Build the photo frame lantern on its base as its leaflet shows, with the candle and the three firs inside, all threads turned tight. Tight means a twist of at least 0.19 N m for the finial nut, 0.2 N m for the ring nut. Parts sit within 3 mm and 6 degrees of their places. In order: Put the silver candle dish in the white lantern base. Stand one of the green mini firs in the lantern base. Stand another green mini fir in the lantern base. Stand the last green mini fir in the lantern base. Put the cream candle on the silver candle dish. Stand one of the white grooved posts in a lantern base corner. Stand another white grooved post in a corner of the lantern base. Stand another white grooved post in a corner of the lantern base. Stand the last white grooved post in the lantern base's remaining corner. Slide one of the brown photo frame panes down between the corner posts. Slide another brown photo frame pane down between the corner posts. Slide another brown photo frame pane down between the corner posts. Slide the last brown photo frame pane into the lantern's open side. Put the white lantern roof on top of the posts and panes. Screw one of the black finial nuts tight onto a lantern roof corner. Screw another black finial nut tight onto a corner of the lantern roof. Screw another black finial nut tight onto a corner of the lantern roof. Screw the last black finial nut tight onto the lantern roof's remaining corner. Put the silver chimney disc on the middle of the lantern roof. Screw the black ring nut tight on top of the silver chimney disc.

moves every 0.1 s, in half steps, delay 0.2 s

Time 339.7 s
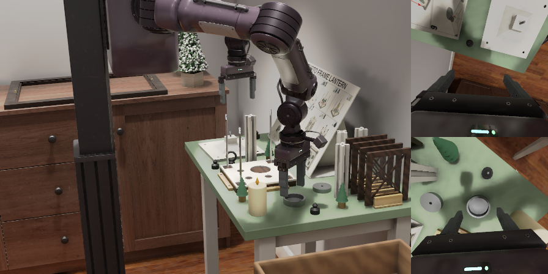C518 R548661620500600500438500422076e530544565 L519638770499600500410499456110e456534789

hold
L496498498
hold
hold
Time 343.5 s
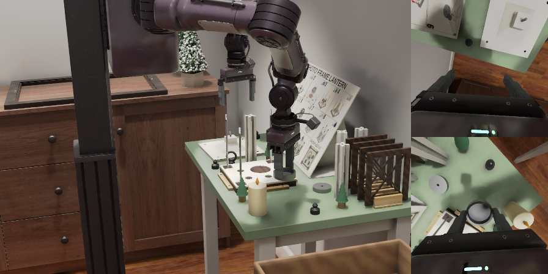C518 R540646626501600500454501411058e530538563 L518638770500600500410500456110e456535789

R458464550500464500500
R464472551500462500500
R471478555500462500500
R477482556500464500500
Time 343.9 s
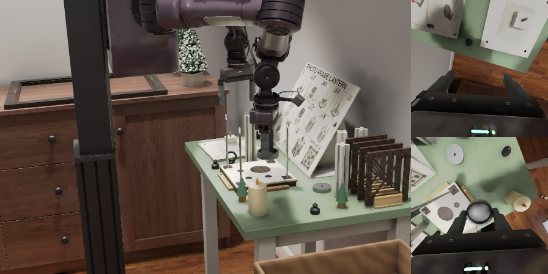C518 R531637637500600500481500402058e535534572 L519638770500600500410500456110e456535789

R484490560500464500500
R491500561500464500500e523494568
R497510562502464501500
R500520564503464499500
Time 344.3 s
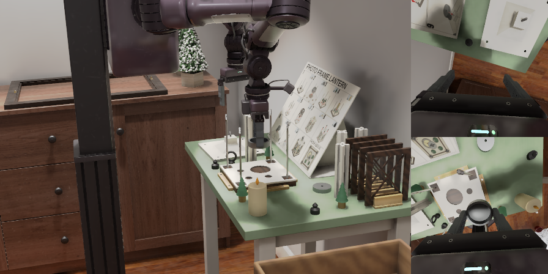C518 R527635651500600499509499400058e540533587 L519638770500600500410500456110e456534789

R507536565501464498500
R513554561500466500500
R511574549500474500500
R508582531501484498500
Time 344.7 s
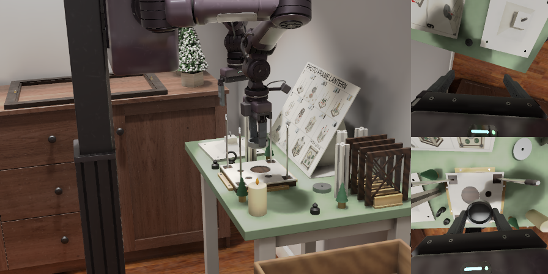C518 R529644666500600500536500407058e542538603 L519638770500600500410500456110e456534789

R504568514503492499500
R502546501
R499522497
hold
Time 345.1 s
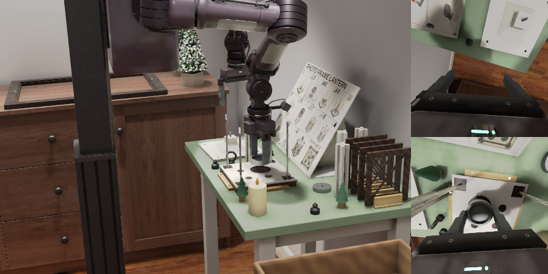C518 R530659670500600500543500410058e541547610 L519638770500600500410500456110e456534789

hold
R499502497
R501508498
R499512497e500502513
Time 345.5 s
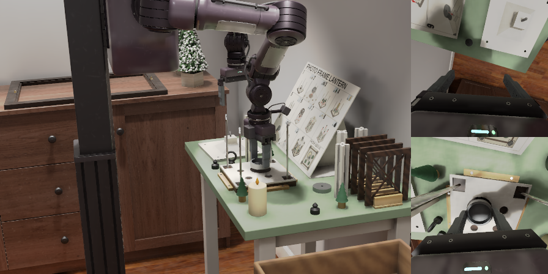C518 R530660670500600500543500410058e541548610 L519638770500600500410500456110e456534789

R499512497e500502513
R498508499e499506506
R496506498
R497504496
